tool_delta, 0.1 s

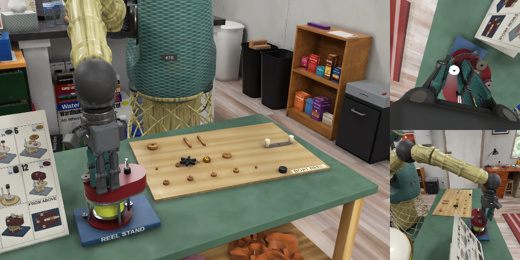R -192 479 756, 0 100 0, -56 0 83, 24. Camera 631, 1 42 91, 100 -2 0

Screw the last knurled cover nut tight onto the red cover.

R500500500500500445500
